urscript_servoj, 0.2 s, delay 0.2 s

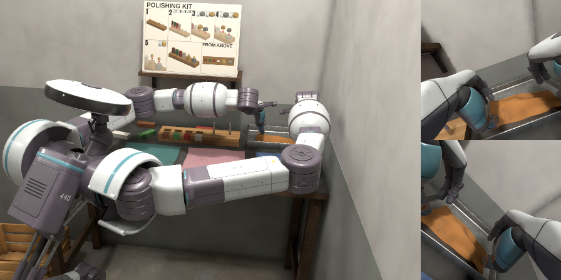R joints -39 127 90 75 86 -46 -5, 1017 -382 894, 30 -7 -95, 86 45 24, 38, tips 22 29 153, 30 87 155, 6 87 155. L joints 138 0 -85 73 42 -91 102, 942 -223 893, 32 -12 -94, -85 -47 -23, 38, tips 22 -29 153, 30 -87 155, 6 -87 154. Torso joints 169. Base. Camera -566 -870 1582, 77 47 -43, 53 -85 3
servoj([-0.6810, 2.2188, 1.5627, 1.3130, 1.4991, -0.8104, -0.0869]) # right
rq_move(174) # right
set_thumb([0.022, 0.029, 0.153]) # right
set_index([0.030, 0.087, 0.155]) # right
set_middle([0.006, 0.087, 0.155]) # right
servoj([2.4005, 0.0058, -1.4872, 1.2783, 0.7313, -1.5946, 1.7782]) # left
rq_move(174) # left
set_thumb([0.022, -0.029, 0.153]) # left
set_index([0.030, -0.087, 0.155]) # left
set_middle([0.006, -0.087, 0.154]) # left
set_torso([0.169])
set_base([0.000, 0.000, 0.0000])

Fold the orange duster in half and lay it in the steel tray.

servoj([-0.5980, 2.3088, 1.5309, 1.1947, 1.5452, -1.0267, -0.1195]) # right
rq_move(173) # right
set_index([0.030, 0.086, 0.155]) # right
servoj([2.4223, 0.0043, -1.3949, 1.1920, 0.8940, -1.5822, 1.6598]) # left
set_index([0.030, -0.088, 0.155]) # left
set_middle([0.006, -0.087, 0.155]) # left
